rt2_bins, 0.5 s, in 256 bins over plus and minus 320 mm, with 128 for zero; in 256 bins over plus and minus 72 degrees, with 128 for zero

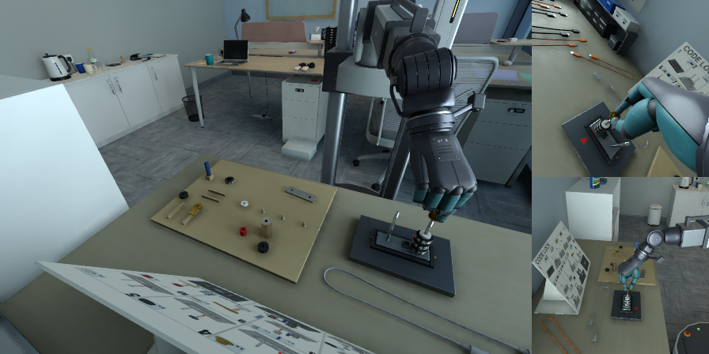R 671 196 134, -4 8 -100, 91 42 0, 0, tips 15 37 122, 16 59 122, 7 33 74, -8 29 67, -17 31 60. Base. Camera 1068 87 443, -70 -40 -59, -46 89 -6

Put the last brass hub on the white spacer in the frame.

0 128 128 126 128 128 128 255 128 128 128 128 128 128 128 128 128 128 128 128 128 128 128 128 128 128
